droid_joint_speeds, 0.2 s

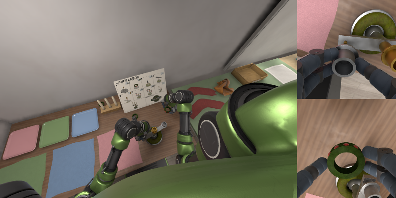R joints 20 -14 134 28 -92 139, 384 -281 178, -3 -2 -100, -87 -49 3, 45, tips 0 -33 145, 12 29 147, -12 29 146. L joints -48 -11 135 20 -89 158, 263 -53 199, -6 -1 -100, 22 -98 0, 20, tips 0 18 145, 12 -19 147, -12 -20 147. Torso joints 657. Base. Head -20 58. Camera 96 -24 889, 50 -18 -85, -34 -94 0

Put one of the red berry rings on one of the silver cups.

[0.00, 0.00, 0.00, 0.00, 0.00, 0.00, 0.76, 0.000, 0.000, 0.000, 0.000, 0.000, 0.000, 0.000, 0.000, 0.000, 0.00, -0.04, -0.05, 0.00, 0.09, -0.03, 0.96, 0.000, 0.000, 0.000, 0.000, 0.000, 0.000, 0.000, 0.000, 0.000, 0.000, 0.000, 0.000, 0.00, 0.00, 0.00]
